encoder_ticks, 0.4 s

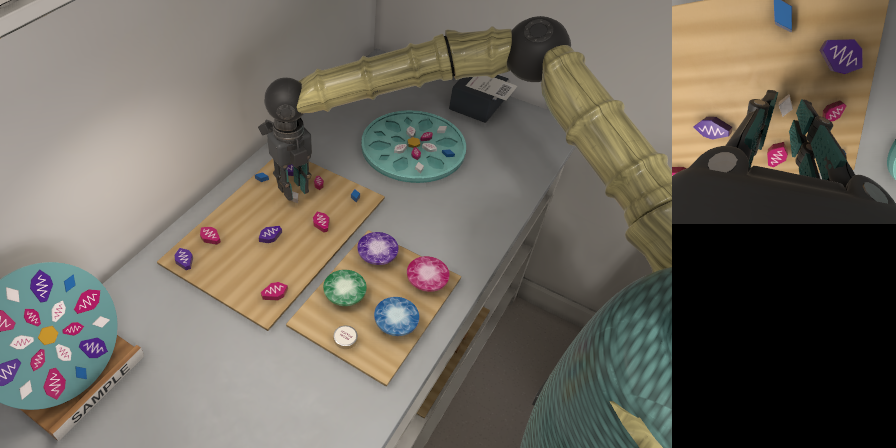R joints 107 29 62 80 110 74 61, 879 -147 858, -1 0 -100, -29 -96 0, 28. Torso joints 540. Base. Camera 142 542 1823, 45 -51 -74, -75 -66 0
3269,2379,2749,2955,3295,2894,2739,28,540,0,0,2048

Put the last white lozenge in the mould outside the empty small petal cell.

3259,2379,2743,2955,3290,2881,2750,28,540,0,0,2048
